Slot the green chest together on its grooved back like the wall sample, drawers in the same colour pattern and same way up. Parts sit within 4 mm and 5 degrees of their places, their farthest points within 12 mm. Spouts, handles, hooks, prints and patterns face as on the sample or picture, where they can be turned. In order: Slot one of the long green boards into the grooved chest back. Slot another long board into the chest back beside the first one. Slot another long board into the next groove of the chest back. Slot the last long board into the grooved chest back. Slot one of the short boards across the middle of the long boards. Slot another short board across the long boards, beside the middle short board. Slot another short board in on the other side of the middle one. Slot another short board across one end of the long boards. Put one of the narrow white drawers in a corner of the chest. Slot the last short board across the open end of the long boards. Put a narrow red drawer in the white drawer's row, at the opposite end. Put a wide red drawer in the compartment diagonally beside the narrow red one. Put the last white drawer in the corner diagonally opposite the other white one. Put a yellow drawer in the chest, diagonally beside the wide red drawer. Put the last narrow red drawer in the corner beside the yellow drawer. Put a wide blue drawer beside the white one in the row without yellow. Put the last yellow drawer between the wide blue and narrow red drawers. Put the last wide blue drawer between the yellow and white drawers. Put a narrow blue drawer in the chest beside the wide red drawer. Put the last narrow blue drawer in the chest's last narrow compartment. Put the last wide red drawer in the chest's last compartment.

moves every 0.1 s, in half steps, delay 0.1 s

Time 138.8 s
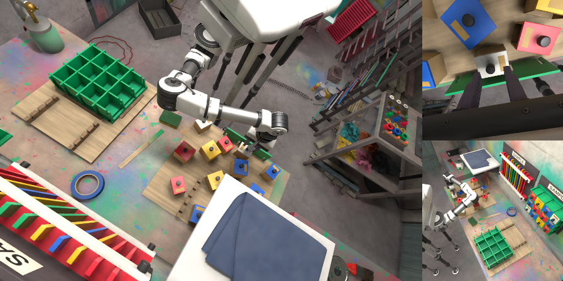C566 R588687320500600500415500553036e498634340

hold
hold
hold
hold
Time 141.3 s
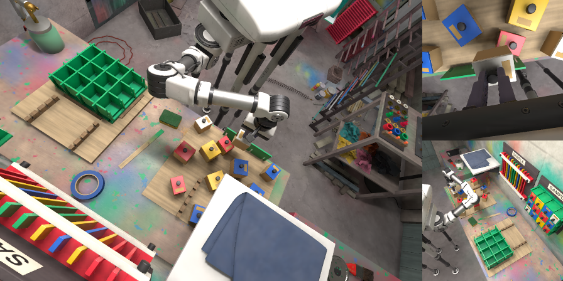C566 R575669325501600500410500543017e491628346

R383500541502472501500e401540558
R382502540502474501500e404528573
R383502538502474501500e408516590
R382500540502474501500e412504606
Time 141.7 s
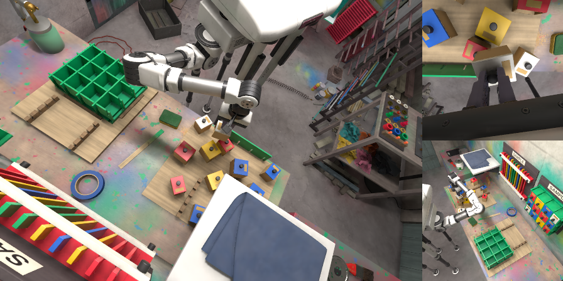C566 R551668333501600500403501526017e471634359

R383500541502472501500e419506615
R383502541500472500500e429502625
R384502539499472502500e439500631
R382500540499474502500e454492642
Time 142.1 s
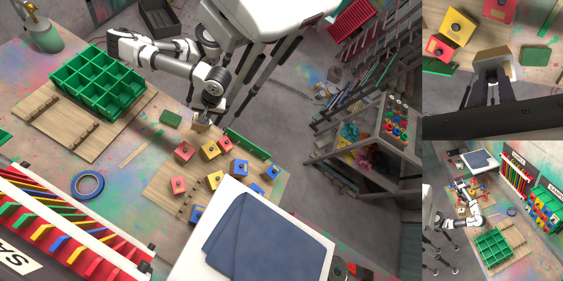C566 R528668341501600500400501507017e454635382

R383500541502474501500e466494640
R383500541502474501500e478496640
R384500539502472501500e490494636
R383500538500472500500e498498629
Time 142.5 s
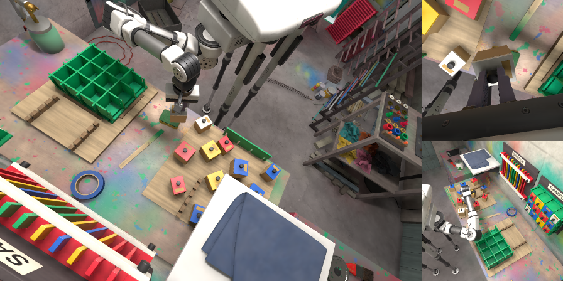C566 R505668348500600500401500489017e447634410

R384500539500474500500e505506614
R383500541500474500500e512506607
R383500541499472502500e521498598
R384500539499472502500e524494586
